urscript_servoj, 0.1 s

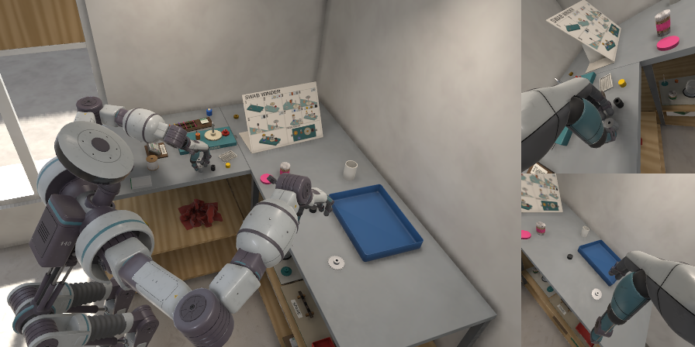R joints 36 109 20 108 99 -67 25, 661 -496 315, 0 0 -100, 100 0 0, 119, tips 21 -14 152, 30 130 154, 6 130 155. L joints 125 63 -89 128 52 -83 80, 684 241 40, 0 0 -100, -98 -22 0, 28, tips 22 -34 153, 34 -82 154, 9 -82 154. Torso joints 265. Base. Camera -129 -1147 1387, 49 57 -66, 78 -63 4
servoj([0.6311, 1.9005, 0.3425, 1.8846, 1.7265, -1.1717, 0.4434]) # right
rq_move(0) # right
set_thumb([0.021, -0.014, 0.152]) # right
set_index([0.030, 0.130, 0.154]) # right
set_middle([0.006, 0.130, 0.155]) # right
servoj([2.1799, 1.1013, -1.5557, 2.2417, 0.9157, -1.4462, 1.4040]) # left
rq_move(196) # left
set_thumb([0.022, -0.034, 0.153]) # left
set_index([0.034, -0.082, 0.154]) # left
set_middle([0.009, -0.082, 0.154]) # left
set_torso([0.265])
set_base([0.000, 0.000, 0.0000])

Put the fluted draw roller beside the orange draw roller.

servoj([2.1637, 1.1005, -1.5597, 2.2412, 0.8974, -1.4371, 1.4112]) # left
set_thumb([0.021, -0.034, 0.153]) # left
set_base([0.000, 0.000, 0.0002])
